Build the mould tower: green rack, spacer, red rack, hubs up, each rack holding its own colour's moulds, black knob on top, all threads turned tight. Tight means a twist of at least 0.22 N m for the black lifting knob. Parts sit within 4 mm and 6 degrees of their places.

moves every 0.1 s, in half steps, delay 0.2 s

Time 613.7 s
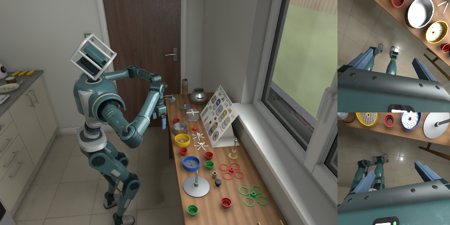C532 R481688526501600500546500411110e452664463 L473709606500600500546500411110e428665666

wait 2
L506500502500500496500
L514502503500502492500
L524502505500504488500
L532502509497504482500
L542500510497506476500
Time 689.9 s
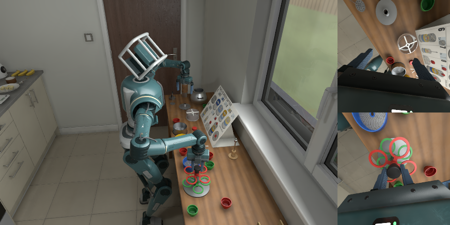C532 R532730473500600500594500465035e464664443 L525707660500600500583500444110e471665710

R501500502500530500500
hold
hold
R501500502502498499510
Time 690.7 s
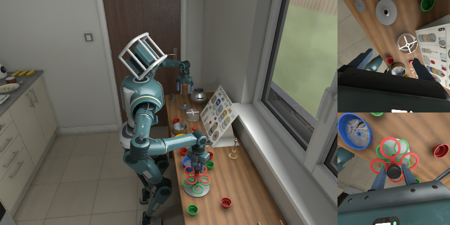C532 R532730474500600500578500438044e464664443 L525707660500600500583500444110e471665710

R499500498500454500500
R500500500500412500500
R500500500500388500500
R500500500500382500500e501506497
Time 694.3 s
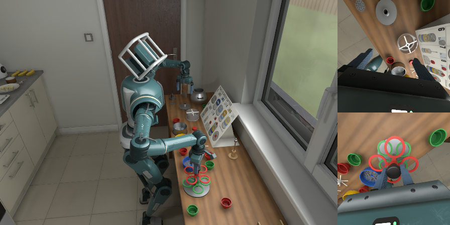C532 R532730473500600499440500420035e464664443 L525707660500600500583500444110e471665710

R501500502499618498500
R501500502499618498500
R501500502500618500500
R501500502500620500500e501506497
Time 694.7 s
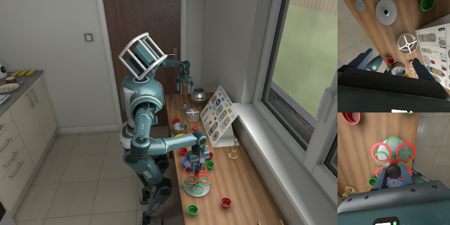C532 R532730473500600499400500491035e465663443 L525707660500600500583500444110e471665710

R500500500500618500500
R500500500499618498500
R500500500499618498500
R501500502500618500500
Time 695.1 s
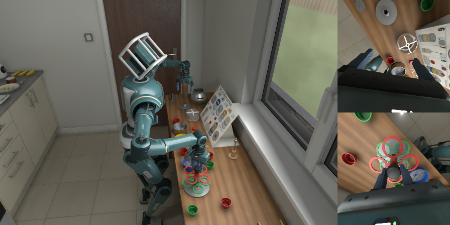C532 R532730473500600499427500568035e465664443 L525707660500600500583500444110e471664710

R501500502500620500500
R501500502498618501500
R499500503498618501500e499506498
R499500503500618500500
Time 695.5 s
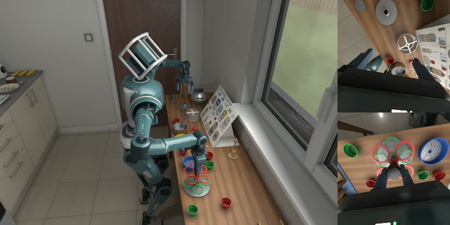C532 R532730473499600500513501599035e465663443 L525707660500600500583500444110e471664710

R499500503499618498500
R499500503500618500500
R499500503500618500500
R499500503500618500500
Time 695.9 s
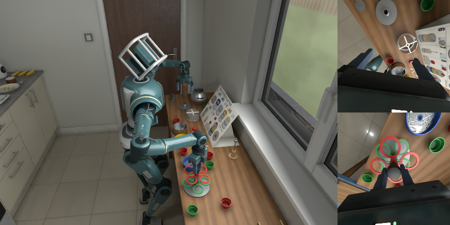C532 R532730473500600500583500556035e464664443 L525707660500600500583500444110e471665710

R501500502500616500500
R501500502500618500500e501506497
R501500502500620500500
R501500502500612500500
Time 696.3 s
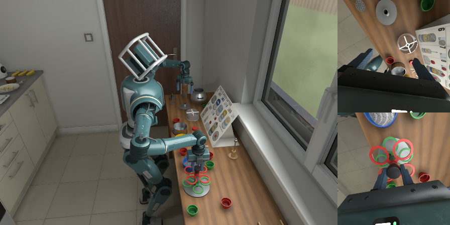C532 R532730473500600500599500486035e464663443 L525707660500600500583500444110e471665710

R501500502500572500500
R501500502500528500500
hold
hold
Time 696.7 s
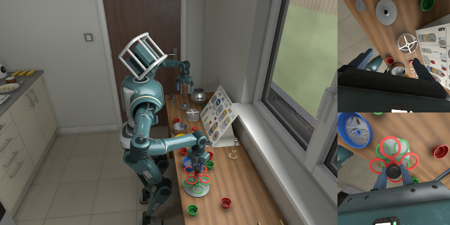C532 R532730473500600500578500438035e464664443 L525707660500600500583500444110e471665710

R501500502500500500509
hold
hold
R500500500500498500500
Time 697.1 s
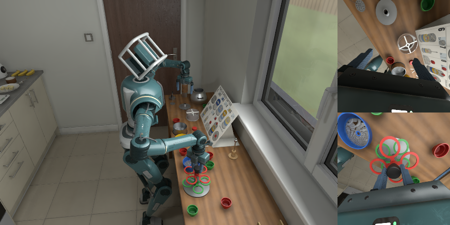C532 R532730473500600500578500437044e464664443 L525707660500600500583500444110e471665710

R500500500500490500500
R500500500500452500500
R500500500500410500500
R500500500500388500500
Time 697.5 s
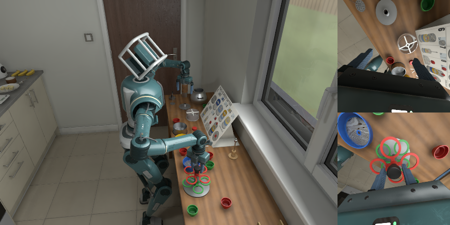C532 R532730473500600500586500448044e464664443 L525707660500600500583500444110e471665710

R500500500502384499500
R500500500502382499500e497506497
R499500498500382500500
R500498500500380500500
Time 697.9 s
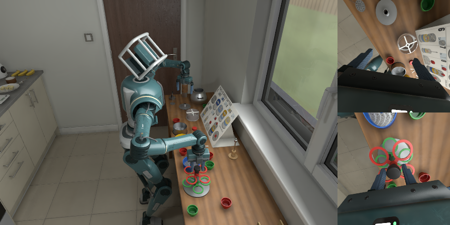C532 R532730474500600500596500527044e464664443 L525707660500600500583500444110e471664710

R500500500500380500500
R500500500500382500500
R500500500500380500500
R500500500500382500500
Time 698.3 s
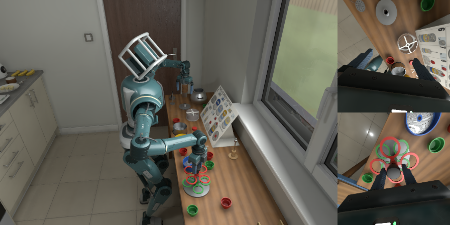C532 R532730473500600500534500594044e464664443 L525707660500600500583500444110e471664710

R500500500502382499500
R500500500502382499500e499506498
R500500500500382500500
R502500499500380500500
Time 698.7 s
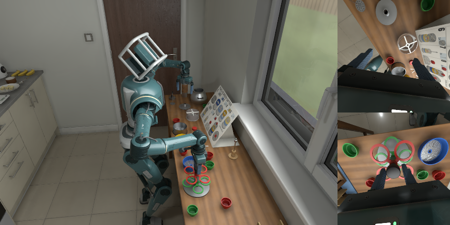C532 R532730473500600500453500588044e464663443 L525707660500600500583500444110e471664710

R500502500500382500500
R500500500500382500500
R500498500500380500500
R498500501500382500500
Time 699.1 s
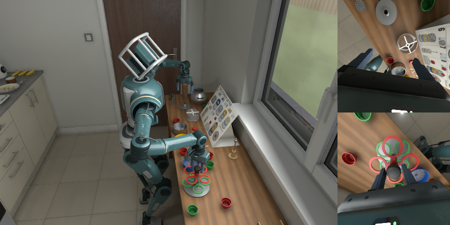C532 R532730473500600499403501523044e464663443 L525707660500600500583500444110e471664710

R500500500500390500485
R500500500500428500500e499506498
R500500500501470502500
hold
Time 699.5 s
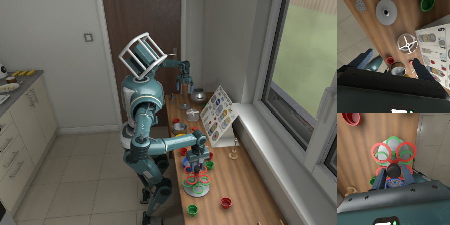C532 R532730473500600499407500463035e464663443 L525707660500600500583500444110e471664710

R500500500500508500500
R500500500500548500493
R500500500500588500504
R500500500500612500500
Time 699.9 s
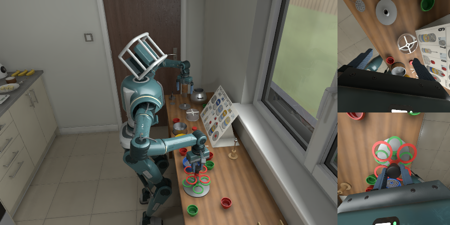C532 R532730473500600500402500480034e464664443 L525707660500600500583500444110e471664710

R500500500500618500500
R500500500500616500500
R500500500498618501500
R500500500498616501500e501506497
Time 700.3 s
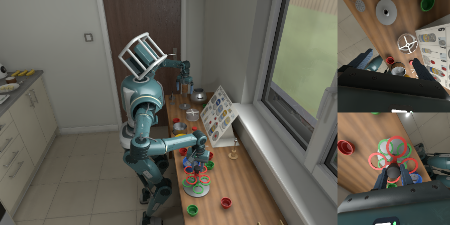C532 R532730473500600500414500550034e464663443 L525707660500600500583500444110e471664710

R500500500498616501500
R498500501500618500500
R498500501500618500500
R498500501498616501500
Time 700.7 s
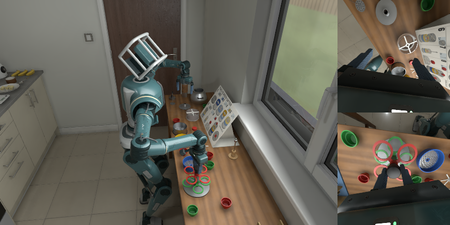C532 R532730473500600500489500599034e465664443 L526707660500600500583500444110e471664710

R498500501498618501500
R499500503498618501500
R499500503498612501500e501506497
R499502503498590501500
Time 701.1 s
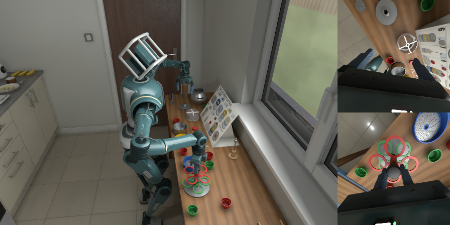C532 R532730473500600500567500575034e464663443 L525707660500600500583500444110e471664710

R499502503498564501500
R499502503500552500500
R499504503501548502500
R499504503501548502500
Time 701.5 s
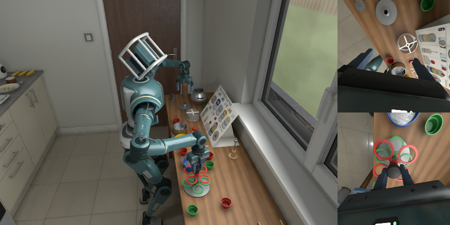C532 R532730473501600500593499536034e464664443 L525707660500600500583500444110e471664710

R499504503500546500500
R500504504500530500500
hold
hold
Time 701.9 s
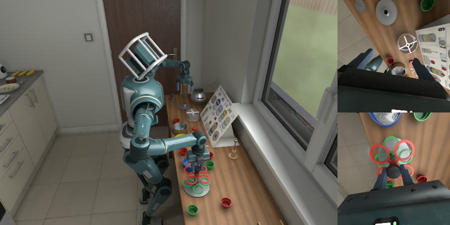C532 R532730473501600499599499511034e464664443 L525707660500600500583500444110e471664710

hold
R500504504501518502500
R500504504503536501500
R500504504503528501500
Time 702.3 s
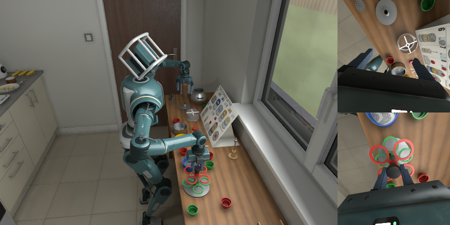C532 R532730473500600499600500503034e464664443 L525707660500600500583500444110e471664710

R501504502500512500500
R501504502
hold
R501504502502502499500
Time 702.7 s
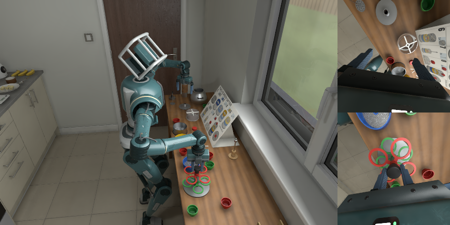C532 R532730473501600499600499494034e464663443 L525707660500600500583500444110e471664710

R501504502502508499500
R501504502500514500500
R501504502501512502500
hold
hold
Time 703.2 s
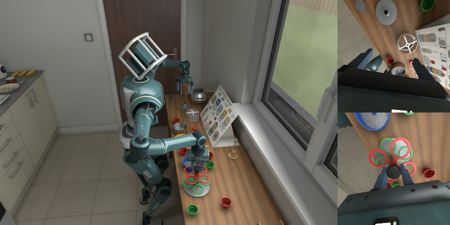C532 R532730473501600500599499487034e464663443 L525707660500600500583500444110e471664710

R500500500500500500500
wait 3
R500500500500500500516
hold
hold
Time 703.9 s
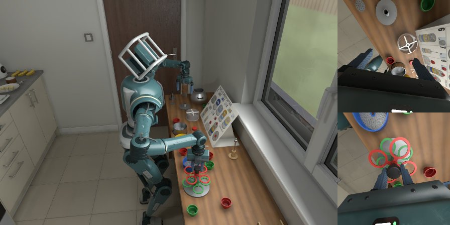C532 R532730473500600500599500487037e464663443 L525707660500600500583500444110e471664710

hold
hold
hold
R500480500
R498460496500496500500
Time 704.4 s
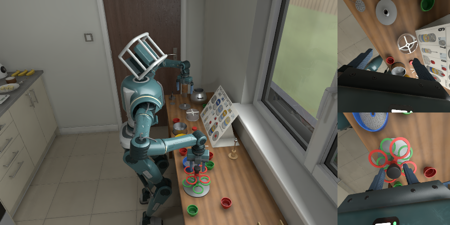C532 R532730473500600500599500487050e464663443 L525707660500600500583500444110e471664710

R490454478500478500500
R479462459499458503469
R475476450500442504500
R477488449500432504500
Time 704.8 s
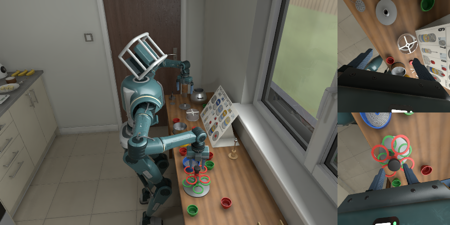C532 R530722469500600499600500502045e460662443 L525707660500600500583500444110e471664710

R476496452500428504500
R475498450499428503500e469498505
R474502448497428503500e469498505
R477506449497428503500e471500504
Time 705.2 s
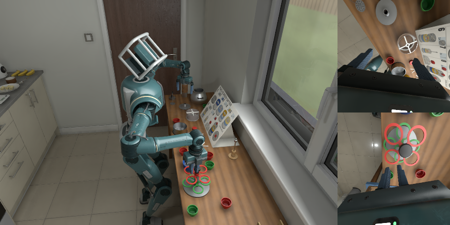C532 R524721457497600498583504555019e453661444 L525707660500600500583500444110e471665710

R479512453497428503500
R481520454498428501500
R483530457496428502500
R486536460496428502500
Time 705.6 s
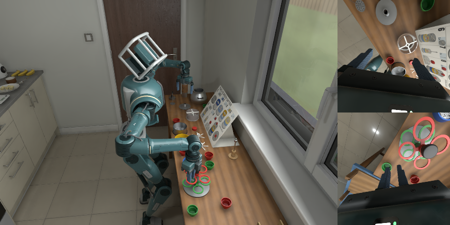C532 R520724447497600494546506589019e447660445 L525707660500600500583500444110e471664710

R490542467496428502500
R493546470497426499500e488500503
R496548477497428499500e492504501
R499550483497428497500e498504501
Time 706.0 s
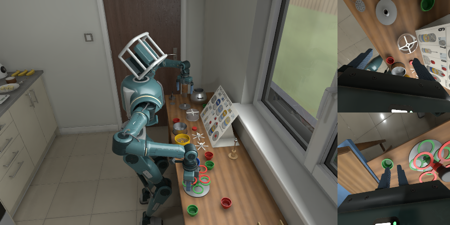C532 R518731441500600491502509600019e445659446 L525707660500600500583500444110e471664710

R502554486495428498500e502502499
R504556489495432498500
R504556494497452499500
R502552495500472500500
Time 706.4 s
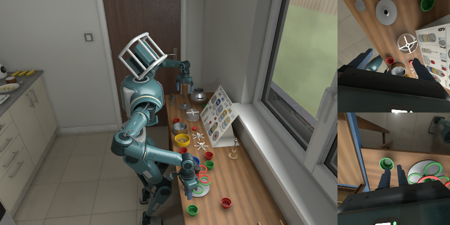C532 R518743438506599489453512588019e445659446 L525707660500600500583500444110e471664710

R501532497
R502512499
hold
hold
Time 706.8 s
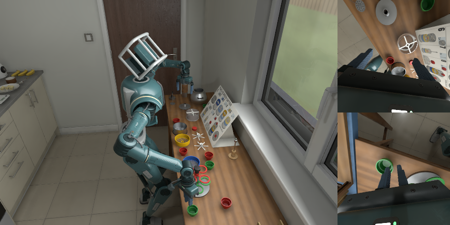C532 R518750437507599490443512581019e448660445 L525707660500600500583500444110e471664710

hold
R502512495
R504526489
R504534489
R502534495
R501520497
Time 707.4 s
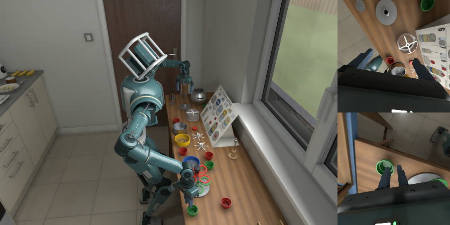C532 R519753436507599490443512581019e451660444 L525707660500600500583500444110e471664710

hold
R500500500
R500500500500500500481
R500500500
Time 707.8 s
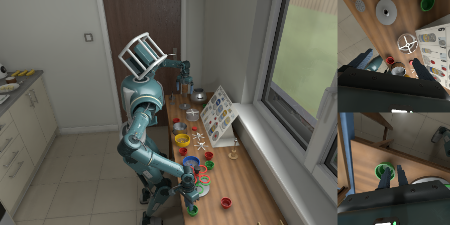C532 R519757435507599490443512581019e453661444 L525707660500600500583500444110e471664710

hold
hold
hold
hold
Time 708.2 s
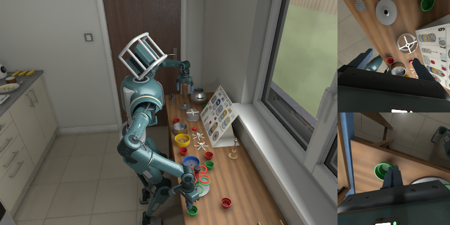C532 R519757435507599490443512581003e453661444 L525707660500600500583500444110e471664710

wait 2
R500480500
R498456501500496500500
R493430503500482500500e454490510
R484416509500464500500e443488515
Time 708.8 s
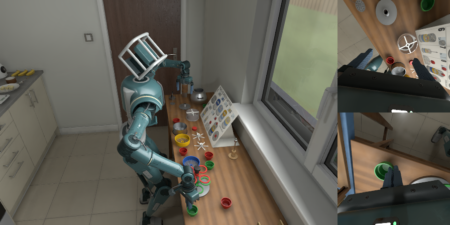C532 R519754435507599490443512581003e451660444 L526707660500600500583500444110e471664710

R461428524500450500500e425480523
R435452540500442500500e415476532
R423478559500438500500
R425494573500438500500
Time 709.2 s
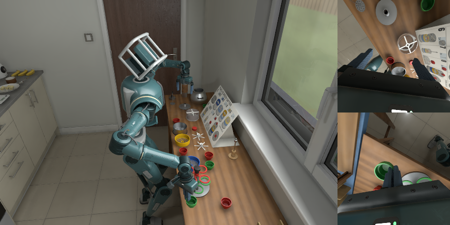C532 R511738440510599492420513558003e436656449 L526707660500600500583500444110e471664710

R438502587501438502500
R458502598503438501500e465484525
R492506598503440501500e498500501
R520514588502448499500e530510480
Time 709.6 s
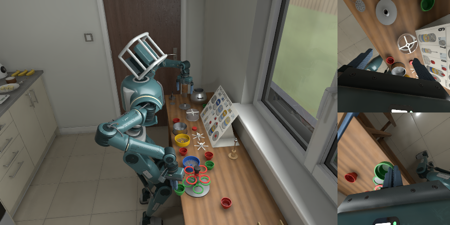C532 R499738454512599496403513523003e424651456 L525707660500600500583500444110e471664710

R523528560502466499500e543514474
R512538527500486500500
R503528507500496500500
hold
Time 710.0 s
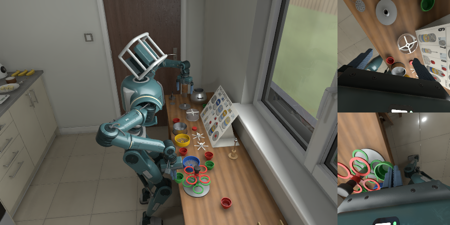C532 R502742470513599501401513492003e431653452 L526707660500600500583500444110e471664710

hold
hold
hold
R519500503
R537500503
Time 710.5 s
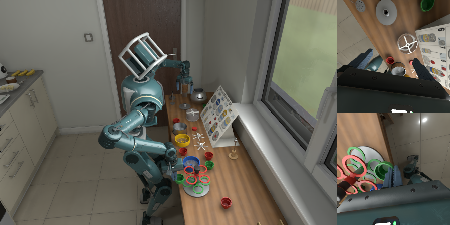C532 R502744470513599501401513491003e432654451 L525707660500600500583500444110e471664710

R548502505
R546504505
R537508503
R523514503
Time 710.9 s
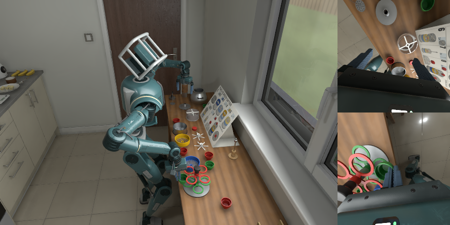C532 R510745471512599501401512491003e440657447 L526707660500600500583500444110e471664710

R512522501
R503524501
R500524500
R497524499500500500510
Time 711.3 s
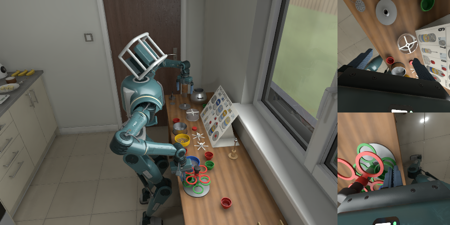C532 R514748471513599501401513491003e446658446 L525707660500600500583500444110e471664710

hold
R500506500
hold
R500500500
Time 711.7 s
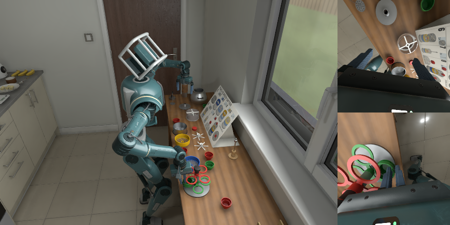C532 R513752471513599501401513491013e447659445 L525707660500600500583500444110e471664710

hold
hold
R497478499e480502505 L494518496
R491454500 L492538497500500500460
R477428497500494500500 L505550522500500500460
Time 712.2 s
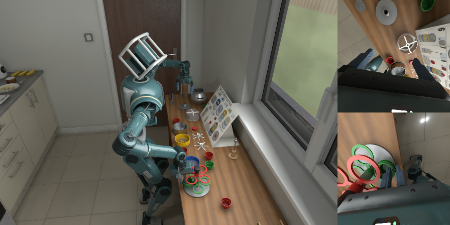C532 R513749471513599501401513491013e446659446 L525709659500600500583500444110e470665710

R466416498500484500506 L527548551502502499460
R488426521500462500500e461490515 L547534575504506498460
R520444550500442500500 L558518586508508499460
R553470568501432502500 L564506589510510498460
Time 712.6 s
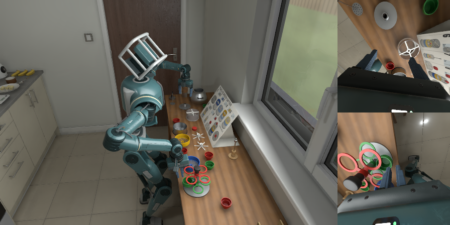C532 R509735472513599502403513479019e435655450 L530717668500600501582500442079e468667711

R567488575501430502500 L566502589512510497460
R576500576500430500500 L567498590513512494460
R576504571502430499500 L569498585513512494467
R580512569502428499500 L578496577511512495500
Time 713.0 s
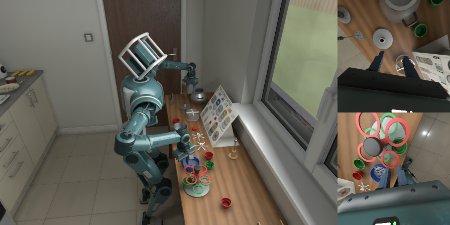C532 R524731489509599508429512431019e454660444 L545718689504599510577503436038e472667710

R582520564502430499500 L588496564511512495500
R586530549500430500500 L601494538511512495500e575492473
R586540529500432500500 L605492510511512495500
R582552511499434498500 L604490477513512494500
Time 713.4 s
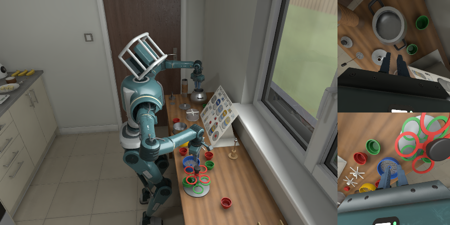C532 R541736501503599512472512405019e481668445 L564718700507598516571506430019e483667706

R573558502499440498500e571526527 L597498458512512492500
R556556499499458498500e555518524 L595520457512512492500
R537546499499480498500 L586548472510512493500
R517528499499492498500 L567574494510512493500
